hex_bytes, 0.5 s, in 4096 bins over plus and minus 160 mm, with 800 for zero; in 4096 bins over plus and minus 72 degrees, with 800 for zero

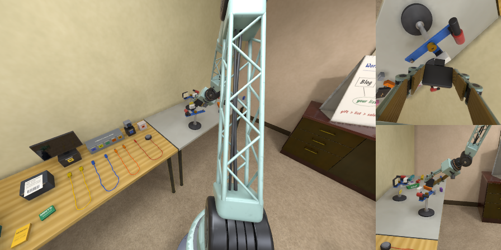R 98 528 1021, -26 62 74, -86 -50 12, 74. Camera 812, 0 61 79, 100 0 0

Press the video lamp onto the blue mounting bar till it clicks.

7446368D87AD7E65BFA0E
